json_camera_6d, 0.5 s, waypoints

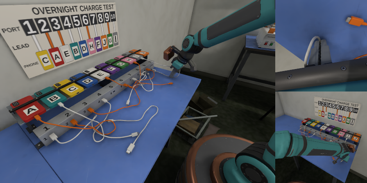R 218 -102 784, -27 60 75, -66 45 -60, 3. Camera 403, -2 -80 -59
{"arm": {"position": [0.218, -0.102, 0.784], "rotation": [0.699, 0.658, -0.279, -0.663, 0.449, -0.599], "gripper": 0.003}}

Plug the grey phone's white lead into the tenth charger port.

{"arm": {"position": [0.218, -0.103, 0.784], "rotation": [0.700, 0.658, -0.279, -0.662, 0.450, -0.600], "gripper": 0.018}}
